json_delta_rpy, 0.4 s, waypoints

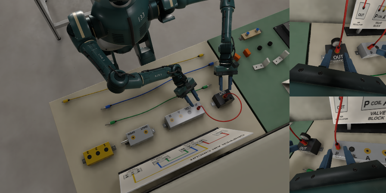R 508 194 91, 74 29 -61, 35 -94 -1, 36. L 505 380 94, 76 -25 -60, -32 -95 -1, 36. Base. Camera 816 -213 1267, -35 14 -93, 40 92 -1

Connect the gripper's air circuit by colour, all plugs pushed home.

{"right": {"position": {"x": -34.9, "y": -63.8, "z": 62.9}, "rotation": {"roll": -15.6, "pitch": 13.0, "yaw": 9.5}}, "left": {"position": {"x": -32.5, "y": -8.7, "z": 62.0}, "rotation": {"roll": 15.6, "pitch": 13.2, "yaw": -10.2}}, "base": {"forward": 0.2, "left": 0.0, "turn_left": 0.0}}
